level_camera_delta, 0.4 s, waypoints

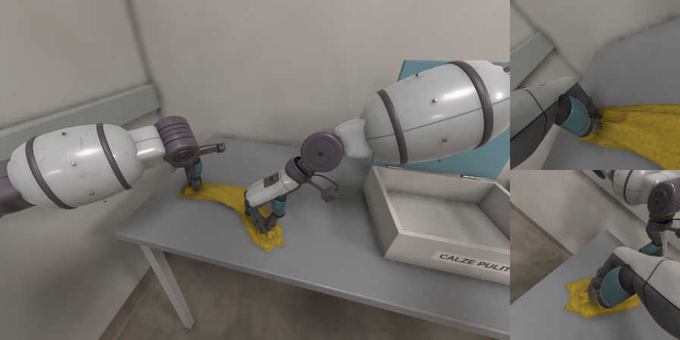R 23 421 348, 0 100 0, -100 0 7, 0, tips 20 48 153, 30 61 155, 5 61 153. L -199 421 520, -1 100 0, 35 1 -94, 0, tips 22 -48 154, 31 -65 155, 7 -61 154. Base. Head -10 35. Camera 1249, 0 57 82, 100 0 0

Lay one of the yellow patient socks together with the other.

R502497495500500500544t501471501i500533500m501538502 L495497501500500500544t499531500i499471499m498463501 B500500500 E500500
